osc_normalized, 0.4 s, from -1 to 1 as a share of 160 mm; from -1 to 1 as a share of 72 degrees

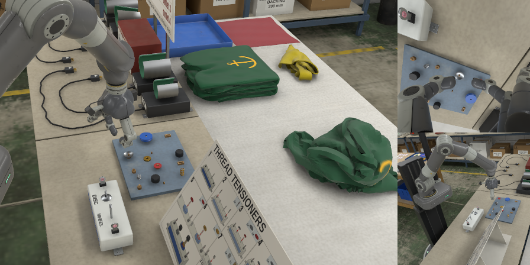R 386 404 963, -2 1 -100, -62 78 2, 31, tips 0 -29 158, 30 122 159, 0 26 160, -30 122 159. Base. Camera 604 -798 1872, 2 81 -59, 100 1 5

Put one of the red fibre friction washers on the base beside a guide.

[0.014, 0.418, -0.182, 0.004, 0.004, -0.052, 0.59, 0.000, 0.000, 0.000, 0.000, 0.000, 0.000, 0.000, 0.000, 0.000, 0.000, 0.000, 0.000, 0.000, 0.000, 0.000]
